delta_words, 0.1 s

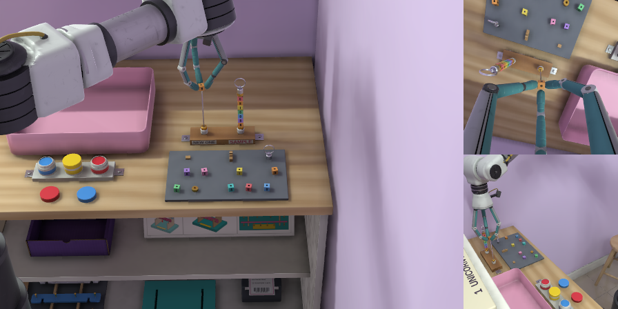R -93 1068 1475, -1 100 -1, -97 -1 23, 11, tips 0 -12 199, 11 8 199, -9 5 198. Base. Camera 1231, -1 66 75, 100 2 0

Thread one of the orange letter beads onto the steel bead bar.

R down 1 near 1 ccw 2 close 3t500501500i498498499m500500500 B500500500
